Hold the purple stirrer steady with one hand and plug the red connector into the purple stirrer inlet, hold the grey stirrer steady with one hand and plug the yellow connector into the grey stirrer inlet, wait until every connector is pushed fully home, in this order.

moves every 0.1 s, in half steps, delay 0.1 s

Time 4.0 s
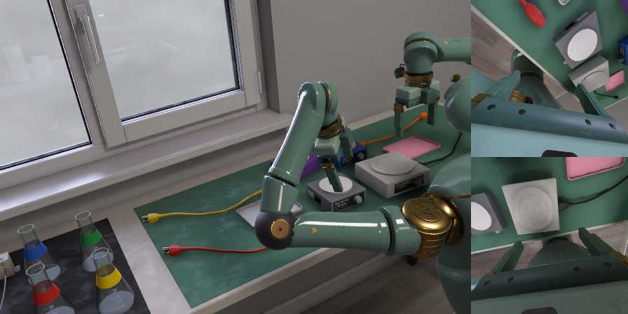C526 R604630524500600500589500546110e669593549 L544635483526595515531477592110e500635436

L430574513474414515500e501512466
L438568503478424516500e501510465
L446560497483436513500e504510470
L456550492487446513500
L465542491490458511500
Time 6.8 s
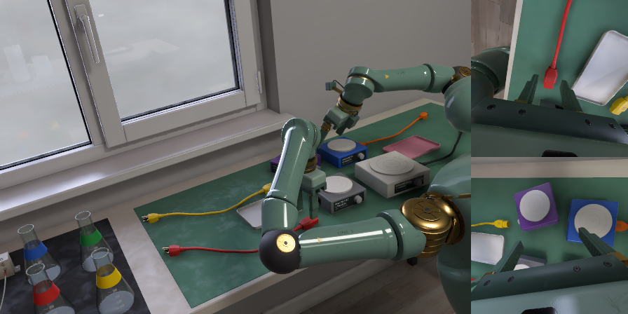C526 R546643552460586533569504573110e640606544 L521660484500600499443500582044e501640424

R405520544521486520500
R419522540517486518500
R436524534514490515500
R458522526511494510500
R474520515508496507500 L501498498
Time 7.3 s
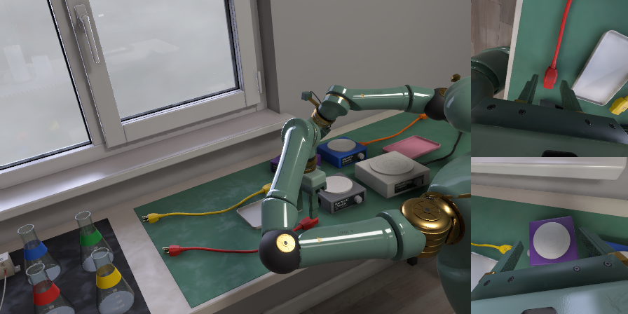C526 R524650563445573540559500580110e626620539 L521660484500600499443500582044e501640424

R487510506
hold
R500498500
hold
R503502499 L500502500
R505518497 L499518502502498501500
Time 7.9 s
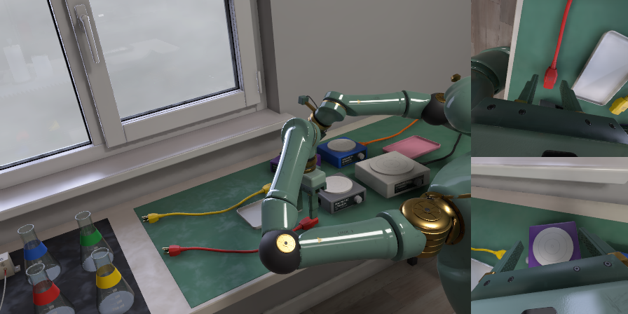C526 R522652565443571541559500581110e625622538 L521660484500600499443500582044e501640424

R507534498500498500500 L499534504
R504534499 L499540504
R502522501 L500534500
R501510496 L501524498
L503518499
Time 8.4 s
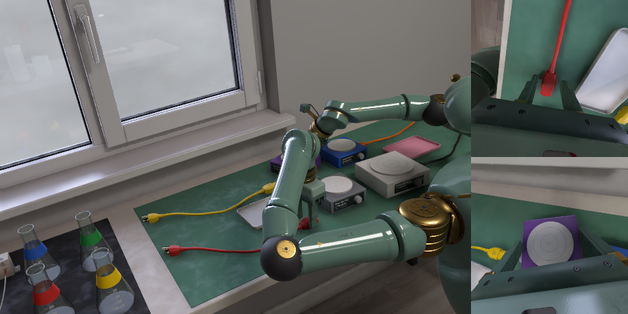C526 R523659564443571541558500581110e626624542 L521668485500600500442500582044e502644421

hold
hold
hold
R501502498498500499460 L501500498500498500460
L500500500500498500460
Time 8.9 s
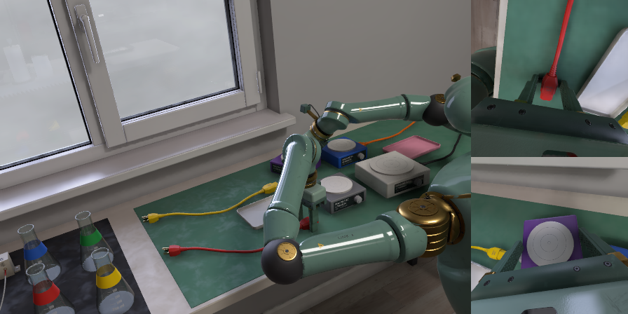C526 R523659564443571541558500581110e627624542 L521671484500600500442500582044e502644420

L500498500500500500473
hold
hold
L501500498
hold
hold
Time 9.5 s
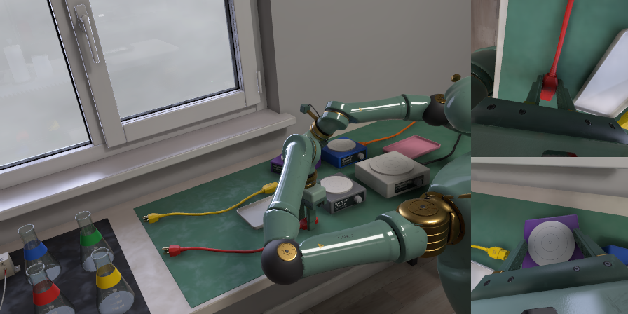C526 R523659564443571541558500582091e627624542 L521671484500600500442500581027e502644420

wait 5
L499500502
hold
hold
hold
R504502495500494500500
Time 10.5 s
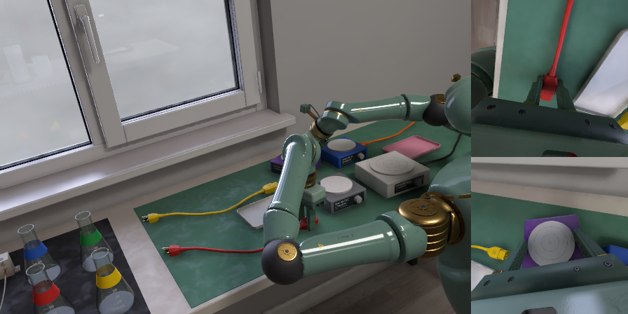C526 R523659564443571541558500582091e627624542 L521671484500600500442500581027e502644420

R507502492500488500500
R509502486498482499500e519506525
R510502482498480499500e520510528
R513502481498478499500
R513502479497478497500
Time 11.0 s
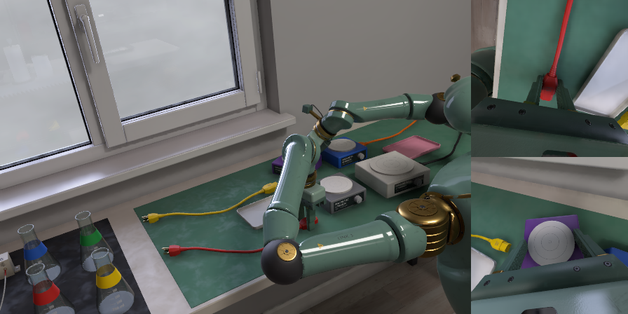C526 R524659562437570534547500588091e630625547 L520671485500600500442500581027e502644420

R513502479497478497500
R513502479499480497500
R515502480499480497500
R513502479498480499500
R511502480498480499500
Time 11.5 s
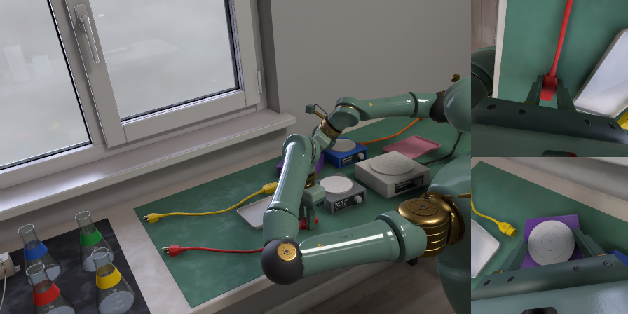C526 R527659557432570520527500596091e636627553 L520671485500600500442499581027e502644420

R513502481499480497500
R512502483499482497500
R509502486499486497500
R506502489
hold
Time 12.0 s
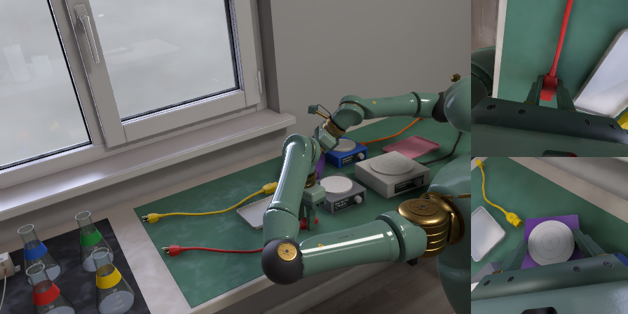C526 R528659555430570512517500599091e638628555 L520671485500600500442499581027e502644420

hold
hold
L497472508500506500500
L489444520500512500500e492474535
L479442537500522500500e491466546
L470456551500530500500e494460549
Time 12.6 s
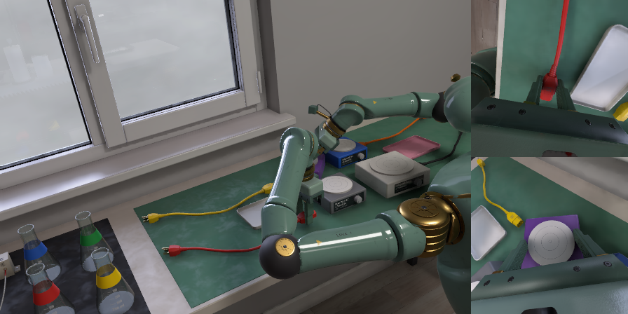C526 R528659555430570512516500599091e638628555 L519665487500600500446500584027e501642424

Re500498500 L467472561500532500500e499462546
L467484561502532501500e499466542
L465492562502534501500e499476546
L464494564502534501500e501480549
L467498567504534501500e501484553
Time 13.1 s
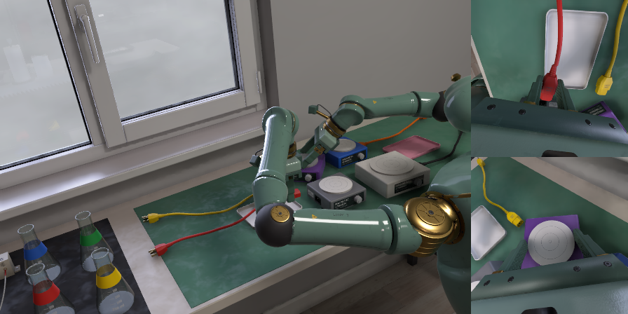C526 R528659555430571512516500599091e638627555 L510658503501600499473501596027e501632437

L468500570504534501500
L468502571502534501500
L469504574502534501500
L470506577502534501500
L472508577503532503500
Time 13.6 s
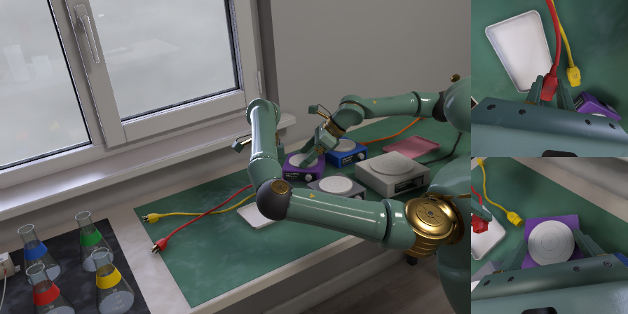C526 R528659555430571512516500599091e638627555 L501658522501600499504501600027e503628454

L475506568503528503500
L479506556502524501500
L486506542502518501500
L492504529502512501500
L495502515502508501500
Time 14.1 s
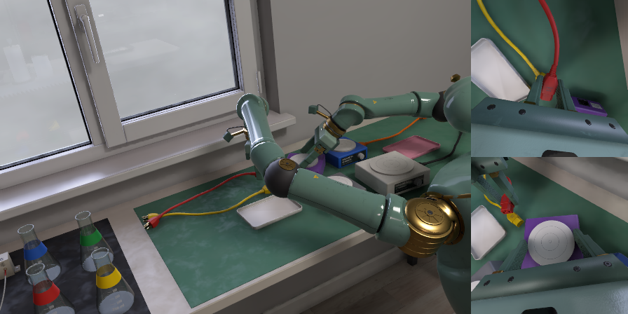C526 R528659555430571512516500599091e638627555 L495659539501600499528500596027e509625471

hold
hold
L503498499
hold
hold
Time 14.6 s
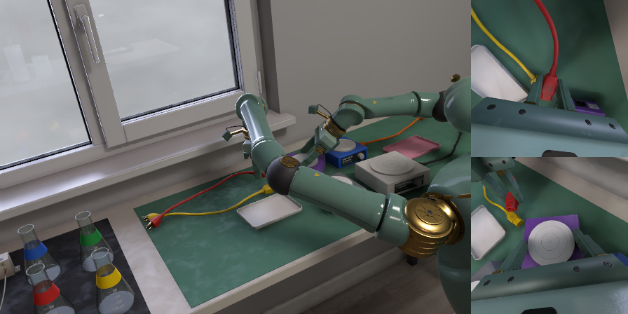C526 R528659555430571512516500599091e638627555 L494660541500600500531500595027e510625473

hold
hold
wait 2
R502506494 L503496499
R502514494
R502522494 L501498498
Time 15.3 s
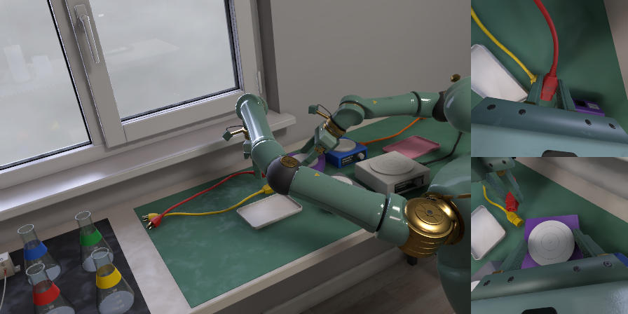C526 R528659555430571512516500599091e638627555 L494660541500600500531500595027e510625473

R502528494
R502530494
R502532494
hold
hold
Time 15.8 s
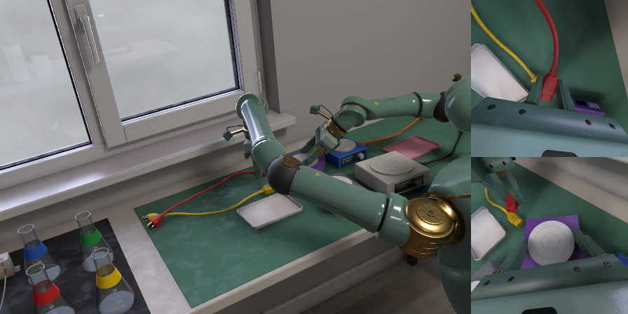C526 R528659554428568512516500599091e639628556 L495660541500600500531500595027e510625473

hold
hold
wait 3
L508506528
L517514556
L523520575
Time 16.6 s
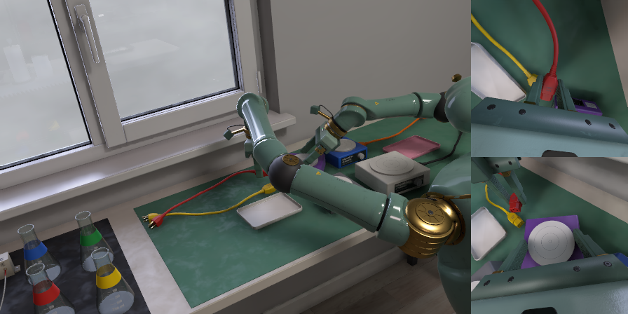C526 R528659554428568512516500599091e639628556 L496660545501600500531500595027e511625475

L523520577502502501500
L522522568
L520520555
L515518539
L511512525
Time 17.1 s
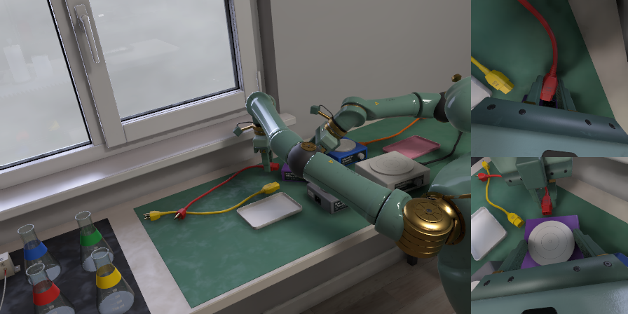C526 R528659554428568512516500599091e639628556 L502666562501600500532500595027e524628494

L504506512
L501502504
hold
hold
hold
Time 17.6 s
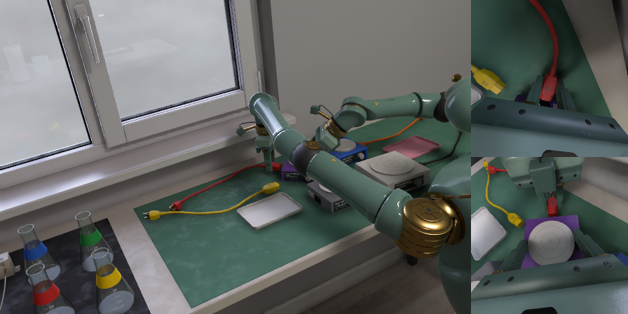C526 R528659554428568512516500599091e639628556 L504667564500600501532499595027e527629498

L497500501
L495502503
hold
L497502503
hold
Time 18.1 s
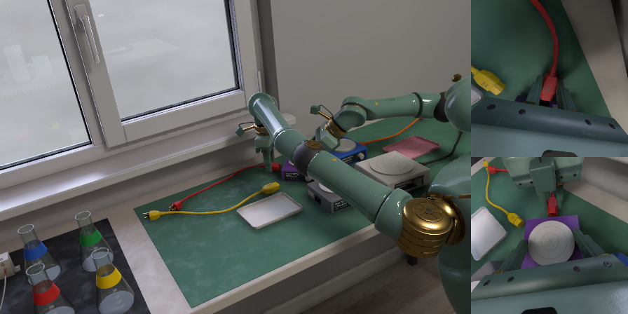C526 R528659554428568512516500599091e639628556 L503667564500600501532499595027e528629498

hold
L506502496
L515500488499500502500
L518500489
L519500494
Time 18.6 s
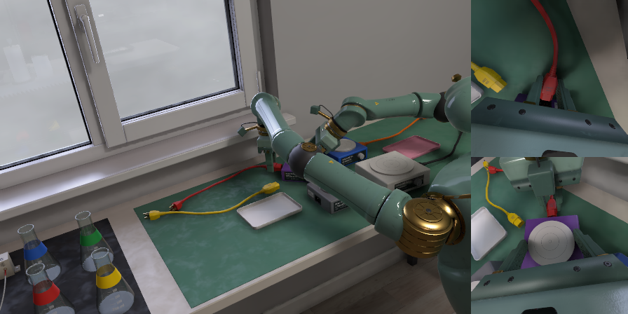C526 R528659554428568512516500599091e639628556 L505667563499600500532500595027e525629495

L519502494
L515500492
L509500497
hold
hold
L509500499
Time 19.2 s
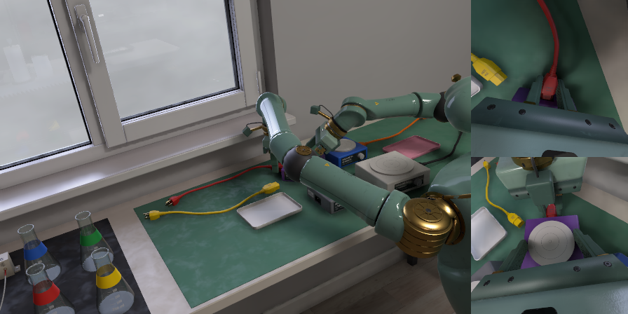C526 R528659554428568512516500599091e639628556 L508667562499600501531500595027e521629492

L512500496
hold
L509500497
hold
hold
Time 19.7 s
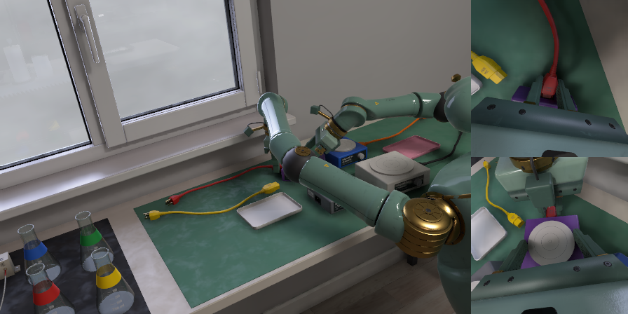C526 R528659554428568512516500599091e639628556 L509667561499600501531500595027e521629491

hold
L509500497
L515500494
L519500494
L523500493
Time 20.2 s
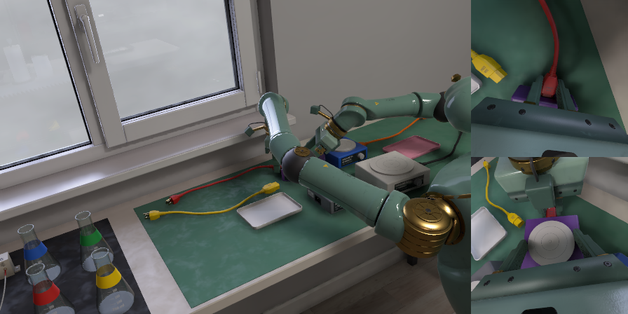C526 R528659554428568512516500599091e639628556 L510667561498600501531499595027e520629490

L526500492
L530502491
L530502491
hold
L521500494
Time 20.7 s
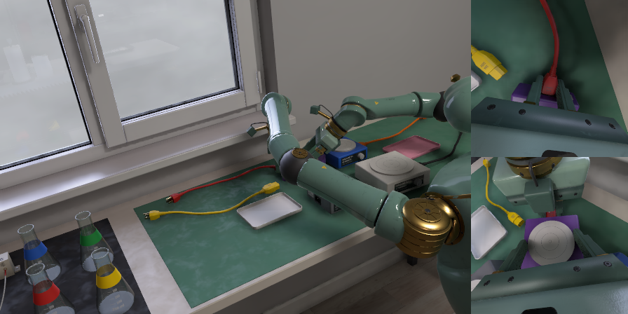C526 R529659554428569511515500599091e639628556 L511667560497600502531499595027e519629489

hold
hold
L511500497
L504500499
L502500501
hold
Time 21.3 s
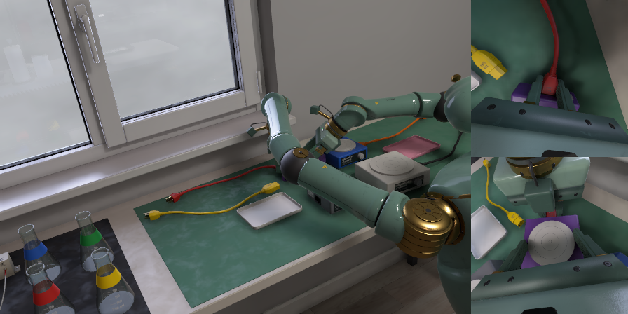C526 R529659554428569511515500599091e639628556 L512667560498600501531499595027e520629490

hold
L499500502500500500500
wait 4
L497502501
hold
hold
R499532496498498493515 L497502501500500500515
L497502501500500500512
hold
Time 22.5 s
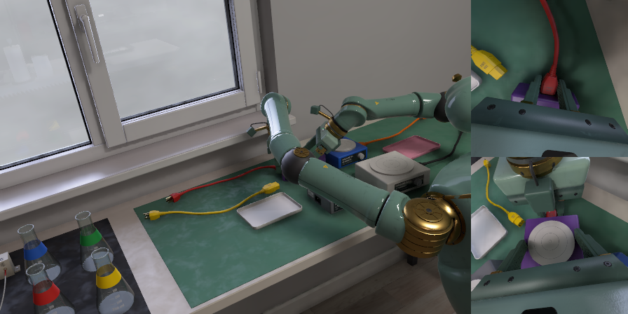C526 R529659554428569511515500599106e639628556 L512667560498600501531499595042e520629490

hold
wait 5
L499504502499500497500
hold
hold
R498528499 L497498501
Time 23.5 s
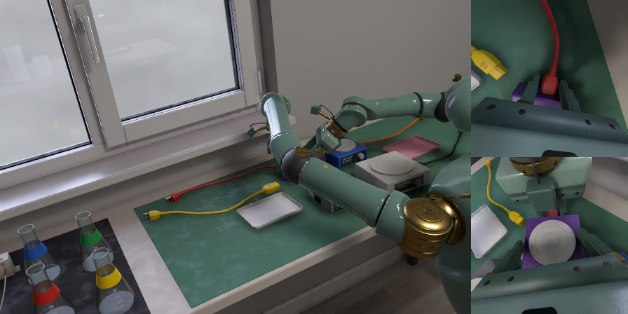C526 R529659554428569511515500599106e639628556 L512667560499600501531499595039e520629490

R501510492495502490500 L499470502499498497500
R506488483492502485500 L499442497499492496500
R512472464491504484500 L495434484501482492500
R520462448488506485500 L491444470501472490500
R525468430487506483500 L487468462502468488500
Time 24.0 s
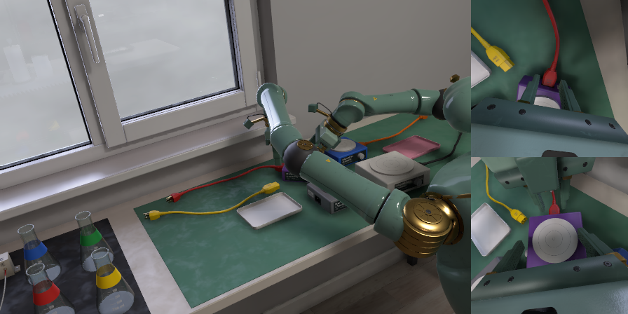C526 R530656551434574510517502599106e638624553 L511658559503600501524499597039e522623490

R527478431485506480500 L484490461503468486500
R527486427484506478500 L483502463501468485500
R529488425486506478500 L485502461500468487500
R532490424485506480500 L486500460500468487500
R531492426485506480500 L484500461501468485500
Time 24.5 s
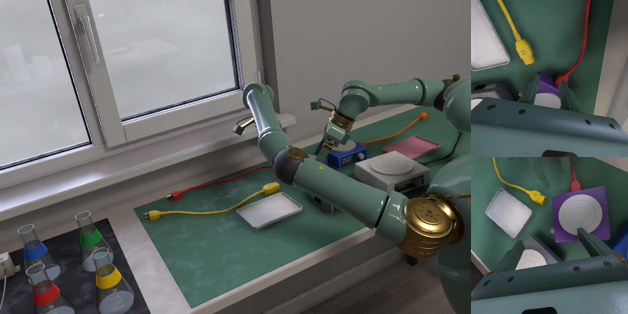C526 R538650530450586502525512596106e634614545 L506654548515599506490496599039e512625477

R527496433487506481500 L483502463503468486500
R521498442489506484500 L483502463502468488500
R518500451488504485500 L485502463500470487500
R516504463489502488500 L486502466500470487500
R512512477492502491500 L489508471502474488500
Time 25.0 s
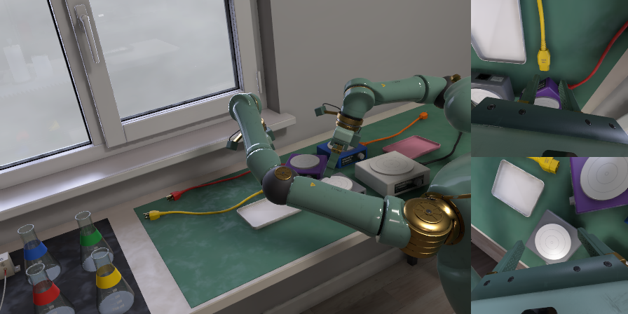C526 R544649514464593493532519593106e631611539 L502654538525596514461497592039e505630465

R506514487496502492500 L492512478501478490500
R502510494 L496518488500484494500
L499520496499490496500
L501514498499494496500
L503504499501498498500
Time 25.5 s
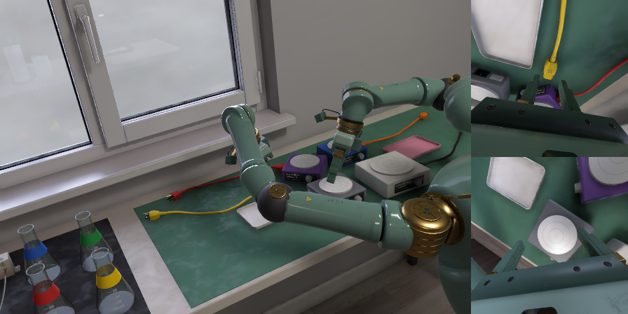C526 R545651511467594491534520592106e630612538 L500658534529594519446500584039e503635460

hold
hold
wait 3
L503496499
hold
hold
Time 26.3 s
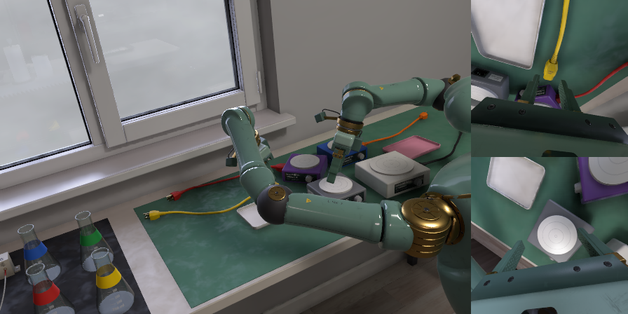C526 R545651511467594491534520592106e630612538 L500658534529594519445500584039e503636460

hold
R502500501500500500460 L501520498499502502500
R502498501500500500460 L499540497
R501500498500500500460 L499544497
R501500498500500500460 L501536498500502500500
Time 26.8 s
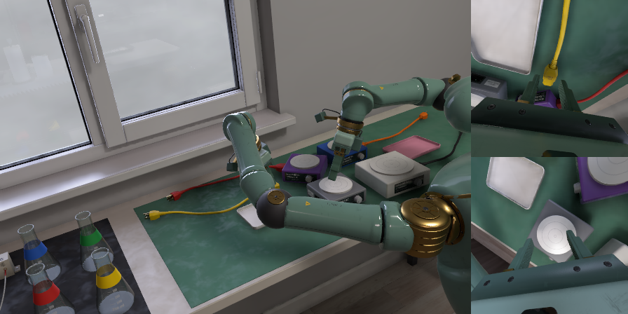C526 R545651511467594491534520592060e630612538 L500665534529594518446500584039e502640458

R501498498500500500460 L503526499
R501498498500500500477 L500518500
L500508500
L501502498
R502498501
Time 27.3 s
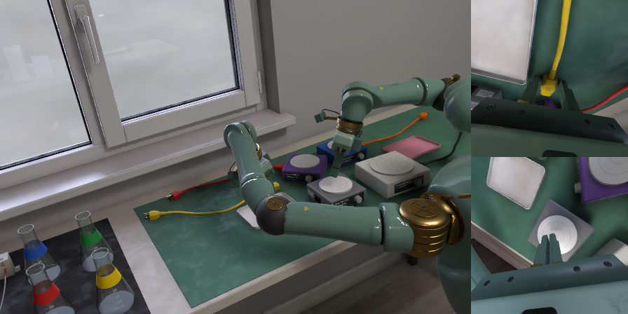C526 R545651511468594491534520592003e630612538 L500670534529594518447500585039e501642458

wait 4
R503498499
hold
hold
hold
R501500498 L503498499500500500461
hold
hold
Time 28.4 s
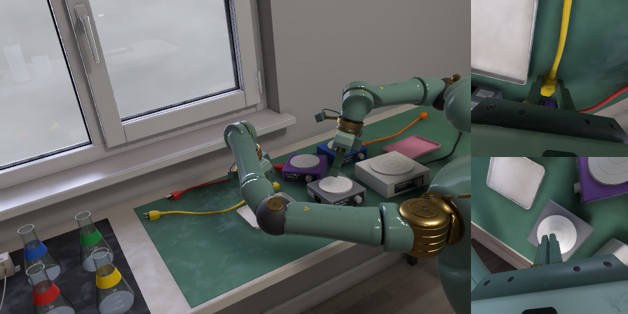C526 R545651511468594491534520592003e630612538 L500670534529594518447500585027e501642458

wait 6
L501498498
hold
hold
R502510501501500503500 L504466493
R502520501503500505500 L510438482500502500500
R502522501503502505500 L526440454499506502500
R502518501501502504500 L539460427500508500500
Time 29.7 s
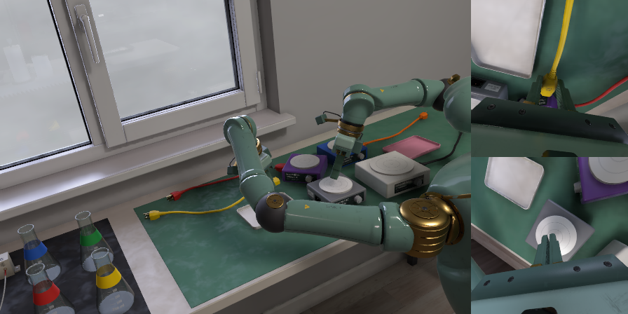C526 R545654511466594492533520592003e631613540 L501663532529594518447500585028e501639457

R501510498 L546480412500510500500
L549494409498510499500
L551502410498510499500
L549508415499510497500
L543520434499508497500
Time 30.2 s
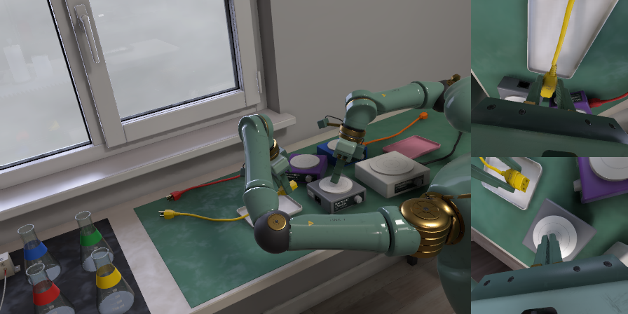C526 R545656512464593492534521592003e632614542 L512658510529594516455499589027e500640437

L537532458499506497500
L526534479
L516528495498502499500
L508516501
hold
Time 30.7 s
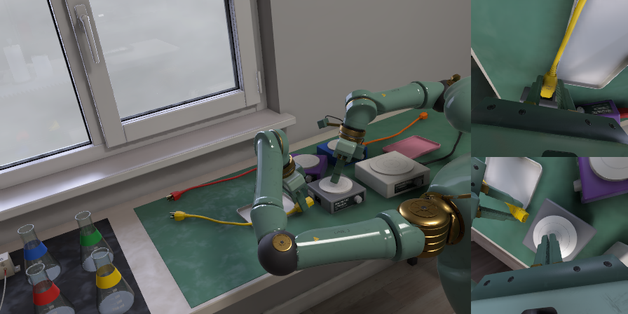C526 R545656511464593492534521592003e632614542 L520666500531594514459500591027e501644426

hold
R506500502493498502500 L502502501496500505500
R509498505484498503500 L501502503494500513500
R512498508480500504500 L501500504492500516500
R513498504478500503500 L499500502492500516500
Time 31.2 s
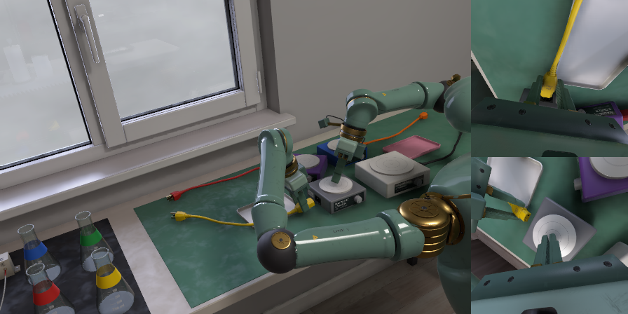C526 R546656512463592485533528590003e634617547 L521666500524597510459500591027e500643430

R509496503480498502500 L499500504493500515500
R509498503485498501500 L499500504494500513500
R506498502489500503500 L499500502496500511500
R504498501493500502500 L500502500497500508500
L500500500499500504500
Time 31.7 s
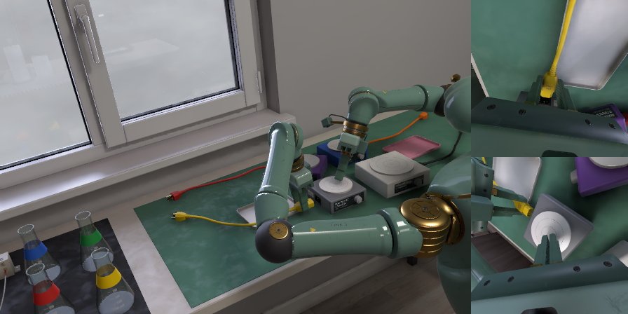C526 R548656513461588472531541585003e637622552 L520666501512599505459500591027e500641433

hold
hold
hold
R503504499
R503514499
R500520500
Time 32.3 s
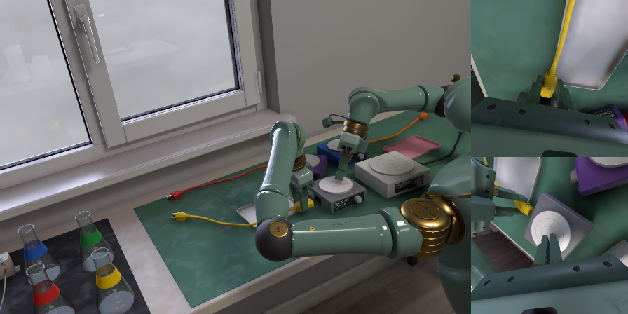C526 R549657513461587471531542585003e637623553 L520666501511599505460500591027e500641434

R500520500
R500526500
R500526500499500497500
hold
hold
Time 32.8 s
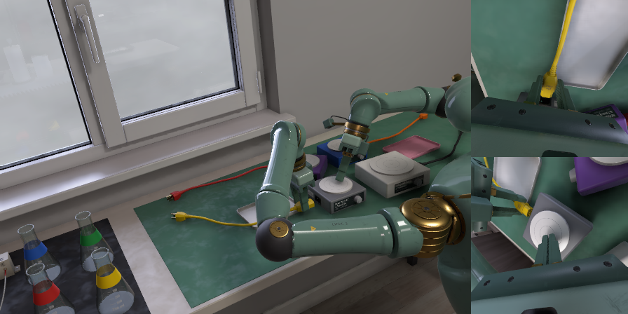C526 R549657513459586470530543585001e638623553 L520666501510599505459500591027e500641434

R499528497 L506500506497500501500
L515500511
L519500513
L516500509500502500500
L516500508
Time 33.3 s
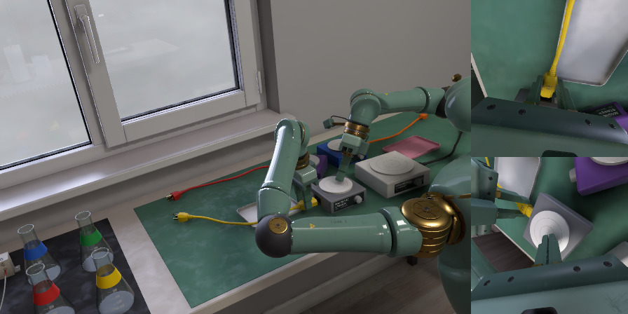C526 R549657513459586470530544585001e638624553 L524666503510599504460501592027e500641438

L515500507500500500500
L509500505
hold
hold
L507500504
L511500506
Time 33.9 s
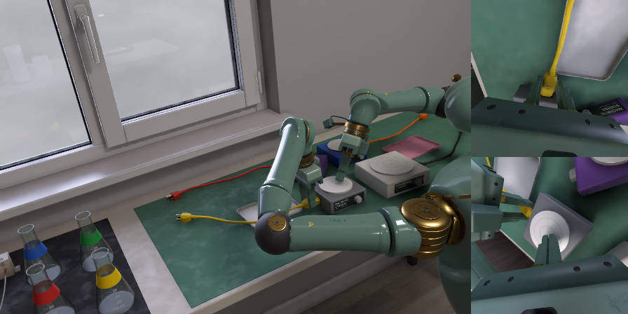C526 R549657513459586470530543585001e638624553 L526666504509600504460500592027e500640439

L511500506
hold
hold
hold
L507500504
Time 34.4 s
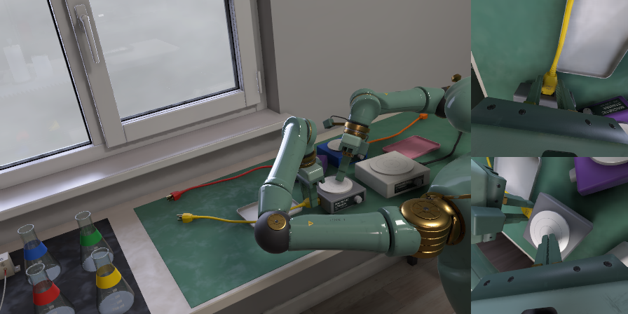C526 R549657513459586470530543585001e638624553 L527666504509600504460500592027e500640440

L511500506
L515500507
L518500510
L520502511
L522502511
